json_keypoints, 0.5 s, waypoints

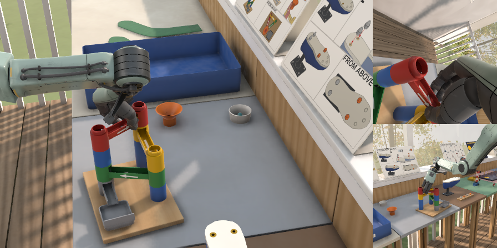R 635 -121 178, 39 16 -91, -37 93 0, 20, tips 19 36 148, 30 75 149, 8 75 149, -13 52 67. Base. Camera 285 -1124 857, 38 74 -55, 88 -47 -3
{"arm": {"points": [588.0, -140.4, 286.8, 642.2, -139.6, 177.8, 627.3, -102.5, 178.0], "thumb": [19.3, 35.9, 148.0], "index": [30.0, 75.0, 149.5], "middle": [8.2, 75.0, 149.3], "ring": [-13.4, 52.1, 67.4]}, "base": [0.0, 0.0, 0.000]}

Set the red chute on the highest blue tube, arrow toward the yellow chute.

{"arm": {"points": [587.6, -140.0, 285.6, 642.7, -142.2, 176.6, 625.6, -99.5, 176.8], "thumb": [19.0, 32.5, 148.3], "index": [30.2, 78.6, 149.8], "middle": [8.2, 78.4, 149.5], "ring": [-13.4, 52.2, 67.4]}, "base": [-0.2, 0.0, 0.000]}
